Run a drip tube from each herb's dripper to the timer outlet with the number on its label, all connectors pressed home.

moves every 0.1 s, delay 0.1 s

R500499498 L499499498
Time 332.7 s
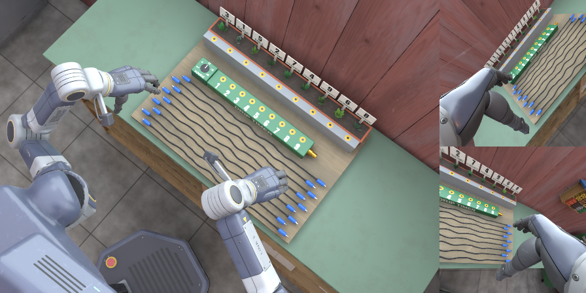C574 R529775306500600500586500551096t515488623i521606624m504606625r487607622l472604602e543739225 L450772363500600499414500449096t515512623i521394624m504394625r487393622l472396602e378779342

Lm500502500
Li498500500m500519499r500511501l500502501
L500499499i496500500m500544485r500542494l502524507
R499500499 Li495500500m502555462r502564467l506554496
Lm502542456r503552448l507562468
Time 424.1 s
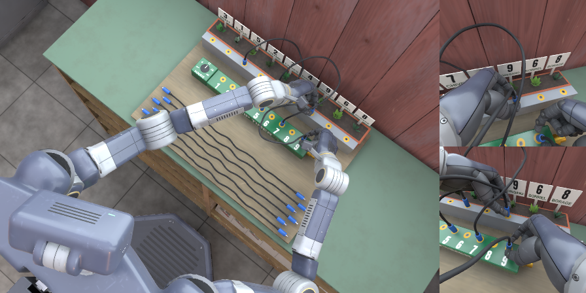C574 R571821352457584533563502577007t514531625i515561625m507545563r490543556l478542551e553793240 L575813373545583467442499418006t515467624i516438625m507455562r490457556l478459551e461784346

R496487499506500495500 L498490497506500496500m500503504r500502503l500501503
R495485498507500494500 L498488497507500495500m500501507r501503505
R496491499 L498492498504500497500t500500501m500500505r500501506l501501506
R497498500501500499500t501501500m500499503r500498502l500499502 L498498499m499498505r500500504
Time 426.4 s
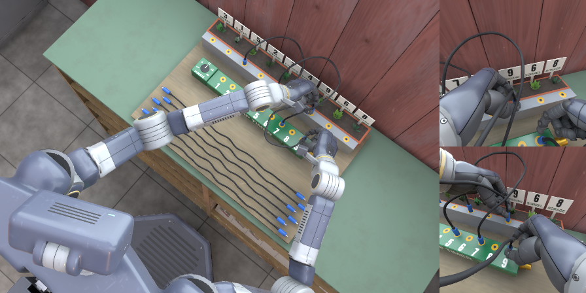C574 R571817351463584540563491577005t515533625i515561625m507543574r490540566l478539559e551795237 L575809373549583474443508419004t515467625i516439625m506456574r490460566l479461560e459787346

Rt499506500i500495500 Lt500498499i500505500
Rt500500499i500495500 Lt500500499i500505500
R498499500t500504499i500497499 L498499500t501495499i501504499l500500499
Rt501511497i502491497m500500499r500500499l501500499 Lt501493499i501505498m501500497r500500497l500500498
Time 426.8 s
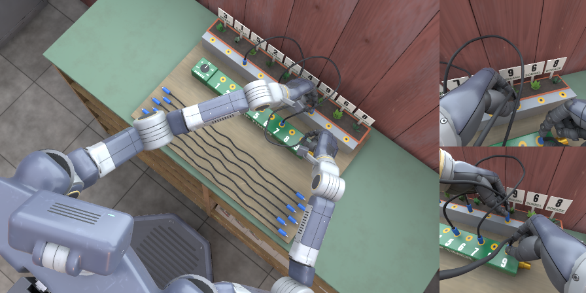C574 R571817351463584540563491577000t515537625i516557626m507543574r490540566l478539559e551795237 L575809373549583474443508419000t515463624i516443626m506456574r490460566l479461560e459787346

Rt501516495i502488495m500500497r500500497l501500497 Ll500500497
Rt501515495i502487495 Lt501493498m500500497r500500497
R499500501m500500497r500500497 L499500499i501506498m500500497r500500497l501500497
R500501503m500500497r500500497l501500498 L499501498t500493498m500500497r500500497l501499498
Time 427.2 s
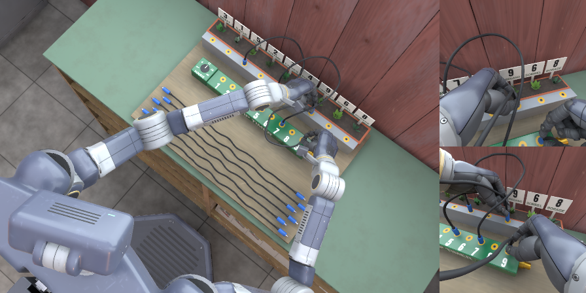C574 R571817351463584540563491577000t515539625i516556626m507543571r490540564l479539557e551795237 L575809373549583474442508419000t515462625i516443626m507456571r490460563l479461557e459787346

R499502503m500500497l501500498 L499503498m500500497l500499498
R498505501m500500497r500500497l500500498 L500506498i501507498m500500497r500499498
R498507500m500500497r500500497l500500498 L499509499t501492497i501508497m500500497r500499498l500499498
R499508500 L499511500t500491497i501509497m500500497r500499498
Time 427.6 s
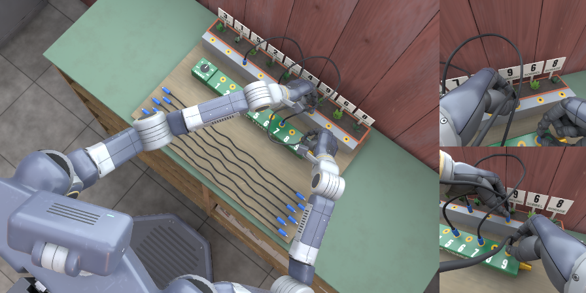C574 R570817352463584540563491577000t515539625i516556626m507544568r490540561l479540555e551795237 L575809373549583474443508419000t515461624i516443626m506456568r490459560l479460555e459787346

Rm500500497r500501498l500501498 Lt500490497i501510496m500500497r500499498l500499498
R499508501 L499510500500500501500t500489497i502512496m500499498r499499498l500499498
Lm500499498
Rm500501498r500501499l500501499 Lt500489496r500499498
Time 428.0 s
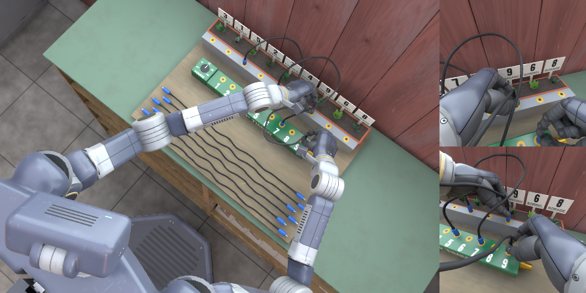C574 R570817351463584541563490577000t516540624i516556626m507544565r490540558l479540553e551796237 L575810372550582474442509419000t516460624i516443626m506456564r490458558l478459552e459788346

hold
hold
R498508499r499501499l500501499 L498511500
R498511499 L498514500
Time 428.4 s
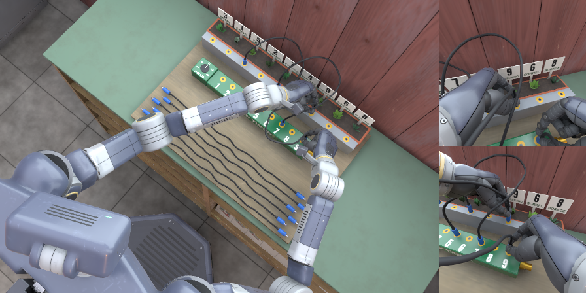C574 R570817352463584541563490577000t516540624i516556626m507545563r490541557l478541552e551796238 L575810372550582474442510419000t516459624i517442626m506455563r490457556l478459551e459788346

R499514500 L498517501
R500517500r500502499 L498521502
R500519500 L498525502
R500522500 L498528502
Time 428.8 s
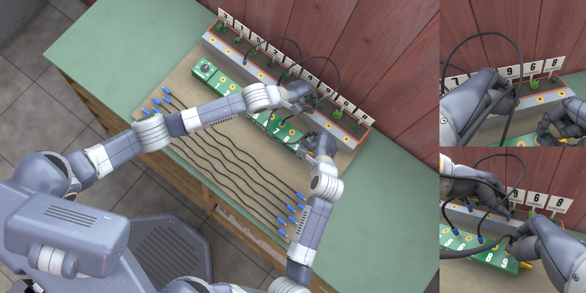C574 R570818351463583542563489577000t517540624i516557626m507545563r490542556l478542551e550797237 L575811372551582474442511419000t518458623i517441626m506455563r490457556l478459551e459789346

R500524501 L498531502
R500522501 L498531502
hold
hold
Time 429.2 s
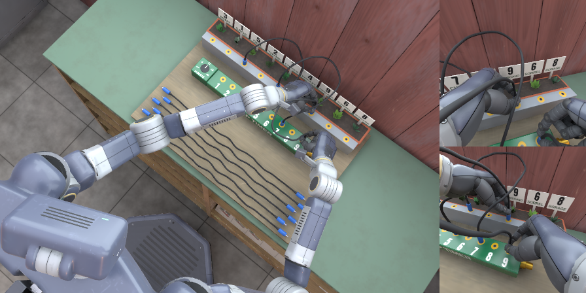C574 R570819351464583543563488577000t519540624i516557626m507545563r490543556l478542551e550798237 L574811373553581475443512419000t520457623i517440626m506455563r490457556l478459551e458789345

hold
hold
hold
hold
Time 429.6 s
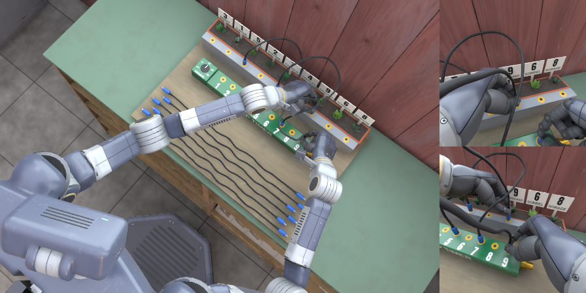C574 R570819351464583543563488577000t519540624i516557626m507545563r490543556l478542551e549798237 L574811373553581475443513419000t521457623i517440626m506455563r490457556l478459551e458789345

hold
hold
L499523500
L500516498
L501511498
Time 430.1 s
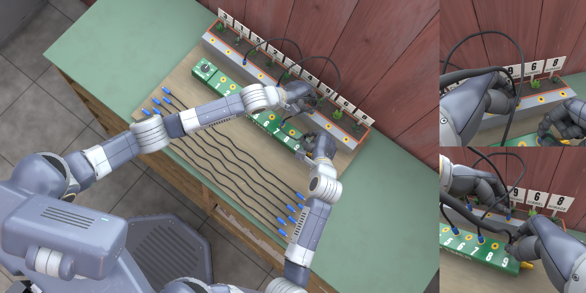C574 R570819351464583543563488577000t519540624i516557626m507545563r490543556l478542551e549798237 L574811373553581475443512419000t520456623i517440626m506455563r490457556l478459551e458789345

L501508498
L501507499
hold
hold
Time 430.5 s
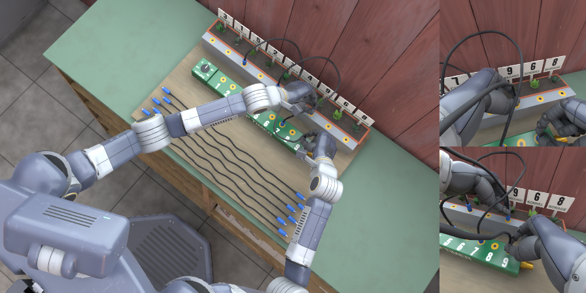C574 R571819351463583543563488577000t519540624i516556626m507545563r490543556l478542551e550798237 L574811372550582474443510419000t518457623i516440626m507455563r490457556l478459551e459789345

L500509499
L499510499
L499514500
L499518500
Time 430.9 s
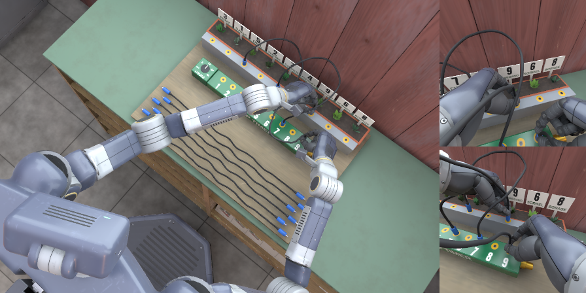C574 R571819352463583543563488577000t519540624i516556626m507545563r490543556l478542551e550798237 L574811372551582474442510419000t518457623i516440626m507455563r490457556l478459551e459789345

L498522501
L498526501
L498530501
L498533501
